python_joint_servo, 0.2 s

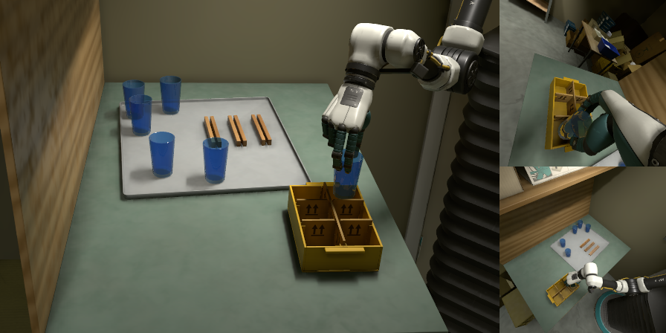R joints 31 -4 88 3 -84 -11, 589 -179 138, -1 0 -100, 98 22 -1, 46, tips 15 14 125, 24 75 126, 6 76 125, -10 43 56, -22 42 51. Torso joints 454. Base. Camera 1599 364 756, -69 -53 -50, -63 77 4
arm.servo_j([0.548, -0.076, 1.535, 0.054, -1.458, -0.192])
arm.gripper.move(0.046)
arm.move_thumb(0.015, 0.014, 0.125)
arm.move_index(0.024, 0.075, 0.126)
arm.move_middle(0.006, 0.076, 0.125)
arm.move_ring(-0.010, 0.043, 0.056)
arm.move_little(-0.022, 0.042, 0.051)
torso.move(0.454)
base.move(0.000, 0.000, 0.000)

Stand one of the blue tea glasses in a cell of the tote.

arm.servo_j([0.513, -0.073, 1.485, 0.062, -1.370, -0.203])
arm.gripper.move(0.031)
arm.move_thumb(0.016, 0.026, 0.123)
arm.move_index(0.023, 0.068, 0.125)
arm.move_middle(0.006, 0.069, 0.124)
arm.move_ring(-0.010, 0.042, 0.056)
arm.move_little(-0.021, 0.041, 0.051)
